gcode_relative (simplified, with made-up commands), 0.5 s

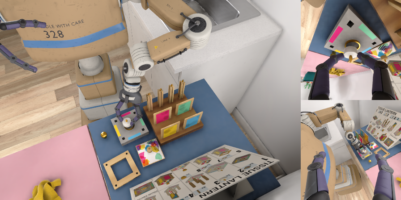R 273 -69 429, 8 82 -56, 94 -25 -23, 126, tips 0 -74 146, 0 74 147. L 391 132 68, 44 -30 -85, 57 82 0, 32, tips 0 24 146, 0 -25 146. Base. Camera 800 174 872, -51 8 -85, 22 98 -4

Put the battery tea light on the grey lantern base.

T2 G91 G1 X0.0 Y0.0 Z-2.1 A0.0 B0.0 C0.0 S17.6
